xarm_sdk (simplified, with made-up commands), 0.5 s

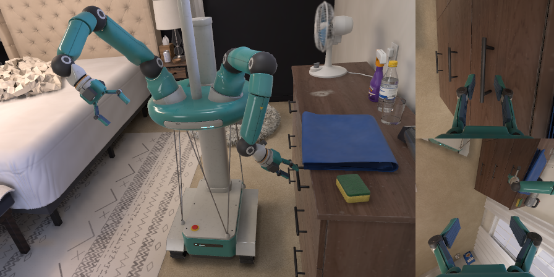R 519 -163 1073, 0 64 -77, -26 74 62, 96. L 389 419 743, -31 67 -67, 0 71 71, 39. Camera 1422 364 1480, -85 -21 -48, -18 98 -12
right.set_servo_cartesian([519.1, -162.9, 1072.5, 141.2, 9.7, -168.3])
right.set_gripper_position(850)
left.set_servo_cartesian([388.7, 418.7, 743.1, 133.6, -12.3, -167.0])
left.set_gripper_position(348)

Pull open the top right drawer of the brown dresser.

right.set_servo_cartesian([519.0, -162.6, 1072.3, 141.2, 9.7, -168.3])
left.set_servo_cartesian([379.0, 436.9, 724.2, 133.5, -12.3, -167.0])
